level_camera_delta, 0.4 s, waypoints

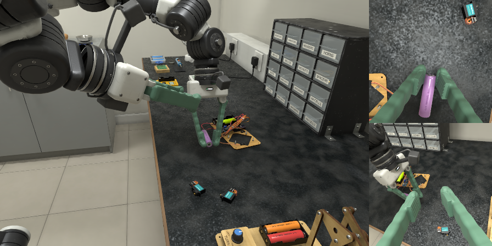R -2 185 437, 69 47 55, 63 0 -78, 34. L 66 371 582, 5 95 -31, -99 0 -17, 16. Camera 421, 0 48 88, 100 0 0

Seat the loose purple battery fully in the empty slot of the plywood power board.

R500500500 L500487500500500500484
